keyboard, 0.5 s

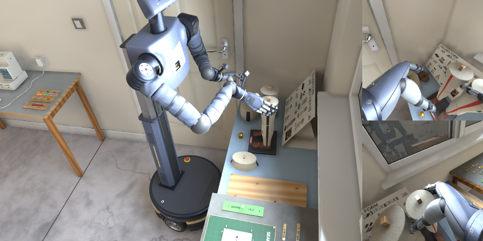R 284 1127 1278, 67 64 37, 47 2 -88, 96, tips 15 -14 123, 21 107 124, 4 108 125, -12 108 121, -28 102 103. L 161 1113 1424, 57 77 -29, -45 0 -89, 96, tips 15 12 123, 24 -104 125, 6 -106 126, -10 -40 66, -21 -39 60. Base. Camera 1477, -10 68 73, 99 15 0

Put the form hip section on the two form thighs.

R> a40 r35 s43 k1 q2 j1 L> a3 f6 w1 i1 q1 j2 x9 thumb 0 -9 2 index 0 7 1 middle 0 5 0
